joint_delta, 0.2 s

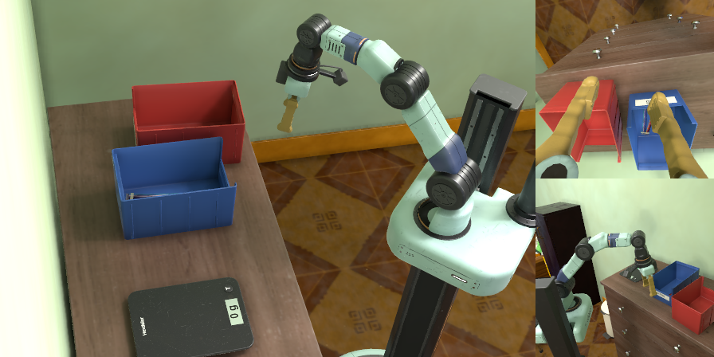R joints 93 33 58 2 82 156, 48 -374 1143, 3 -13 -99, 94 35 -2, 60. Torso joints 810. Camera 1314 227 2385, -62 -31 -72, -51 85 7

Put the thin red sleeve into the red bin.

R491487508482567513500
